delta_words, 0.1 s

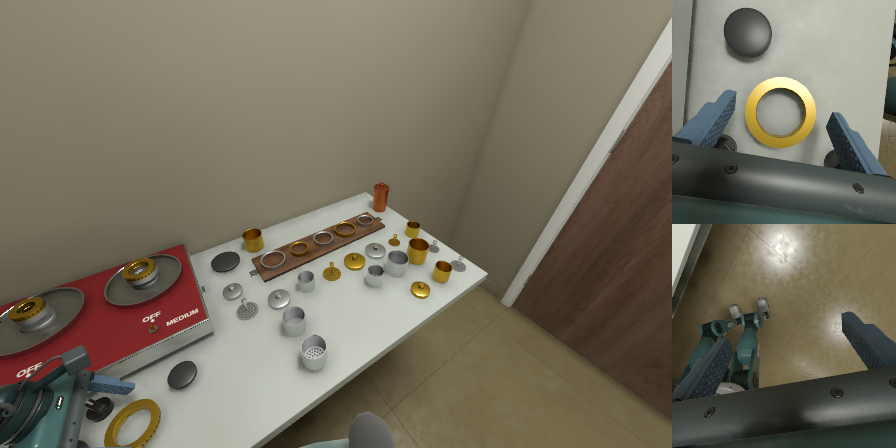R 433 183 197, 0 100 0, 99 0 -11, 110. L -352 519 155, 42 88 22, 47 0 -88, 92. Base. Camera 567, 0 60 80, 100 0 0

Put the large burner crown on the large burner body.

R right 0 L down 21 away 1 B500500500
